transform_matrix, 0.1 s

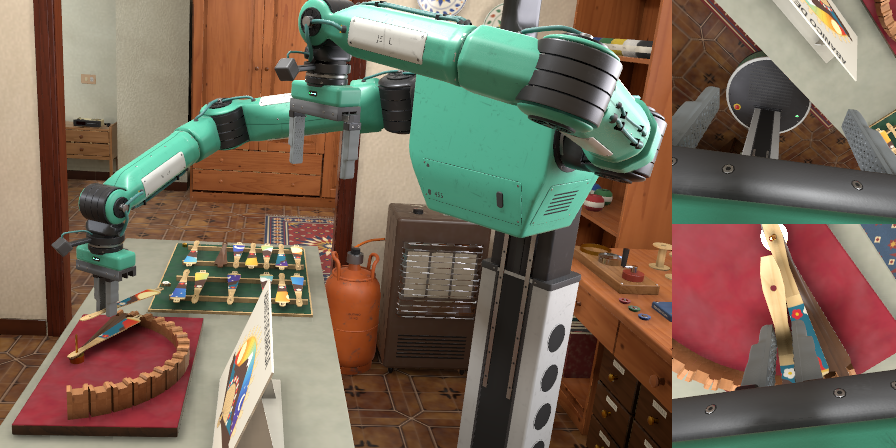R 661 -423 106, 1 1 -100, 34 -94 -1, 15. L 499 -8 460, 0 0 -100, 0 -100 0, 110. Base. Camera 1213 806 672, -65 -70 -27, -74 66 7
right matrix: 0.941 0.338 0.010 0.661 0.337 -0.941 0.013 -0.423 0.014 -0.009 -1.000 0.106; gripper: 0.015
left matrix: 1.000 0.000 0.000 0.499 0.000 -1.000 0.000 -0.008 0.000 0.000 -1.000 0.460; gripper: 0.110
base: 0.000 0.000 0.000

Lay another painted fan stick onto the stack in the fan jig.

right matrix: 0.949 0.314 0.021 0.683 0.314 -0.949 0.010 -0.406 0.024 -0.003 -1.000 0.097; gripper: 0.000
left matrix: 1.000 0.000 0.000 0.499 0.000 -1.000 -0.001 -0.008 0.000 0.001 -1.000 0.460
